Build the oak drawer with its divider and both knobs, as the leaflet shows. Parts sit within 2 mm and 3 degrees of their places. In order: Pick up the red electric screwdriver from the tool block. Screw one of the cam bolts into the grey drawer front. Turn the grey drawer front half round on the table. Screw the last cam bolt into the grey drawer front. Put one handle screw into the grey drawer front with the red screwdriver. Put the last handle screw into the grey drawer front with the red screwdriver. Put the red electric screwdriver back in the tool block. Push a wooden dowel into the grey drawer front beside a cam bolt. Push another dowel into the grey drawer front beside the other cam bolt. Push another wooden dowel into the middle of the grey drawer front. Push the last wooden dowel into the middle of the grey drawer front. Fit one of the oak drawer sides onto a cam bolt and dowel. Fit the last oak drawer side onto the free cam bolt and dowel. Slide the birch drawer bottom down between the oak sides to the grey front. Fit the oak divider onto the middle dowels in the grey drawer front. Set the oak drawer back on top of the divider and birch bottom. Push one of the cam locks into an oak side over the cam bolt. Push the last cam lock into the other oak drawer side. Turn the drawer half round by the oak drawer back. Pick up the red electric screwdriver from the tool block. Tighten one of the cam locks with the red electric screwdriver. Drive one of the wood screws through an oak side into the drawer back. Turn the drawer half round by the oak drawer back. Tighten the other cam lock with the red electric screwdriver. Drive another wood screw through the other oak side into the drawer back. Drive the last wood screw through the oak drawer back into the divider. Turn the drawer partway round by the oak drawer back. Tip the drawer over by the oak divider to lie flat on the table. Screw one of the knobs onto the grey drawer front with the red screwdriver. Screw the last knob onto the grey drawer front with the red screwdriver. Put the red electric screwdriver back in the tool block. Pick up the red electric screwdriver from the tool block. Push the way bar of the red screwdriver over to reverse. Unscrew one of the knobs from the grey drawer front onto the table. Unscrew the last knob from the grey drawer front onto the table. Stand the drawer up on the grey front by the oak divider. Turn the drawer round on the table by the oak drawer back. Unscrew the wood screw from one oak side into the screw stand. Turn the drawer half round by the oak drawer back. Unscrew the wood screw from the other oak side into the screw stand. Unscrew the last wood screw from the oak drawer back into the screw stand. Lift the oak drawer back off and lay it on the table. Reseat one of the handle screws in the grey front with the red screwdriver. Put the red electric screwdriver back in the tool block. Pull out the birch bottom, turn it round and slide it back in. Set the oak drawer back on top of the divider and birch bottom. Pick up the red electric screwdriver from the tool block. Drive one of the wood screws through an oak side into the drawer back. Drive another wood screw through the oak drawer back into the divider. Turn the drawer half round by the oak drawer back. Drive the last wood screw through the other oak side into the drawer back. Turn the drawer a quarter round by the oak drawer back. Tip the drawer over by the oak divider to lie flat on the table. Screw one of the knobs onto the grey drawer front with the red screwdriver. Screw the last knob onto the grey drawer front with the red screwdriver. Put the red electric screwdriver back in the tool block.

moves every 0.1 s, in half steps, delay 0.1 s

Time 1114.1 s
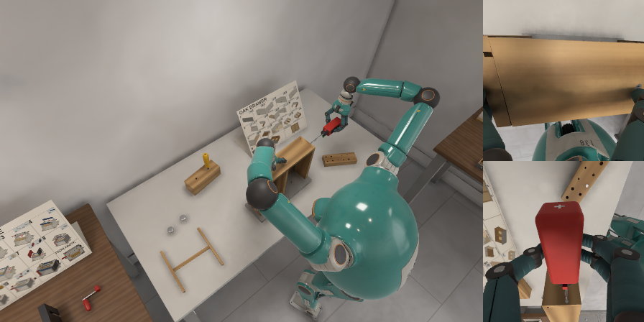C554 R607784511483597485565500424035t500473645i512525646m488525645e680717484 L525786441513598512575483563126t500594633i512409635m488409635e509700366

Li500502501
hold
Lt500486508
hold
R500498502 Li500501502m500502502
Lt500486508
Li500502502
Lt500485508m500503502
Li500504502
R498498500 Lt500485509m500504502
R497498497 Lt500484509i500504502
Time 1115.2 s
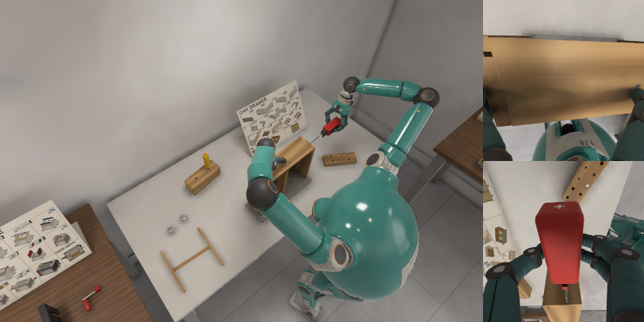C554 R607784512483597485565500424035t500473645i512525646m488525645e680717484 L525786441512599512575483563126t500594633i512408635m488408635e509700366

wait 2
Lt500483510
hold
Lt500482510
R498500500
R496500499 Lt500481510
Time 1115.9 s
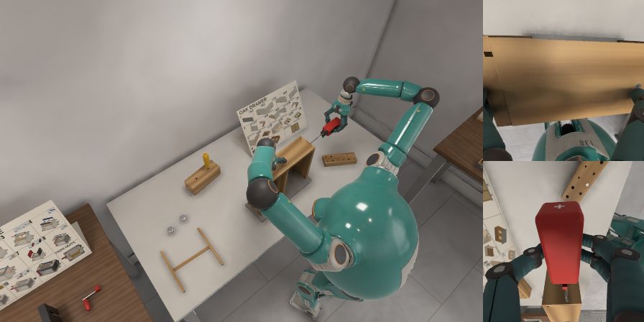C554 R606784511483597485565500424035t500473645i512525646m488525645e680717484 L525786441512598512575483563126t500594633i512409636m488409636e509700366

R495498497
R495498497
R493498494 Lt500481511i500502502
R491498494
